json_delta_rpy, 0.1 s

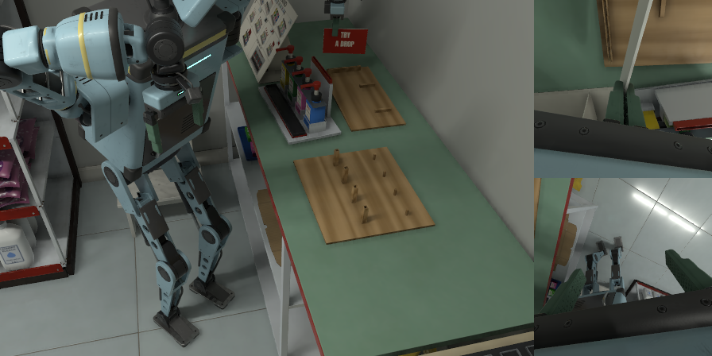R 356 -244 429, 0 0 -100, 0 -100 0, 110. L 135 747 200, 1 1 -100, 55 -83 0, 2. Base. Camera 1049 -824 1091, -46 59 -67, 79 62 0

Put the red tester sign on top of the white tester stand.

{"left": {"position": {"x": 7.1, "y": -27.0, "z": 20.2}, "rotation": {"roll": 0.2, "pitch": -0.1, "yaw": -10.2}, "grip": 0.00}}
